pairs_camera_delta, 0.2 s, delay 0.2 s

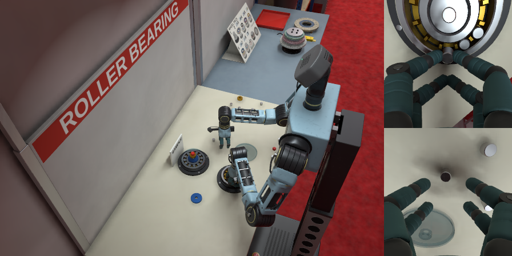R 181 82 1920, 6 69 72, -4 -72 69, 43, tips 18 -29 131, 19 30 131, -19 30 131, -19 -30 131. L 222 271 1707, 5 69 73, 99 -11 3, 9, tips 19 12 130, 19 -13 131, -19 -6 128, -19 5 128. Base. Camera 1499, -5 -69 -72

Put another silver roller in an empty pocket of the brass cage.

R: position x=+0 y=+11 z=+8 grip=-22 thumb thumb_x=+0 thumb_y=+11 thumb_z=+0 index index_x=+0 index_y=-12 index_z=+0 middle middle_x=+0 middle_y=-12 middle_z=+0 ring ring_x=+0 ring_y=+11 ring_z=+0 | L: position x=+1 y=+2 z=+4 rotation rx=+0.0 ry=+0.1 rz=-0.1 grip=-9 thumb thumb_x=+0 thumb_y=-18 thumb_z=-9 index index_x=+0 index_y=+29 index_z=-17 middle middle_x=+0 middle_y=+19 middle_z=-11 ring ring_x=+0 ring_y=-19 ring_z=-11 | base forward=+0 left=+0 turn_left=+0.0
